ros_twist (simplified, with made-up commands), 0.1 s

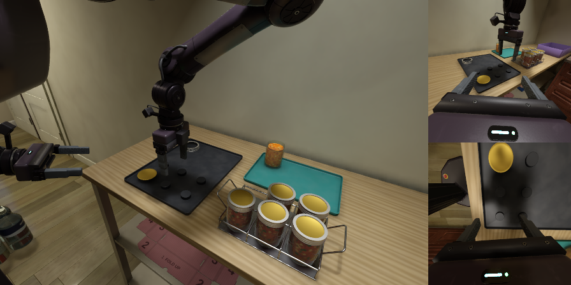R 241 -312 122, -1 0 -100, 78 -62 0, 88. L 249 -62 156, 12 -98 -17, -99 -12 0, 100. Base. Camera -285 -307 476, 85 -20 -48, -22 -98 3

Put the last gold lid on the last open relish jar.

right_twist: {linear: {x: 0.194, y: 0.192, z: -0.063}, angular: {x: 0.00, y: -0.01, z: 0.98}}
right_gripper: {position: 0.088}
left_twist: {linear: {x: 0.000, y: 0.000, z: 0.000}, angular: {x: 0.00, y: 0.00, z: 0.00}}
left_gripper: {position: 0.100}
cmd_vel: {linear: {x: 0.000, y: 0.000}, angular: {z: 0.00}}
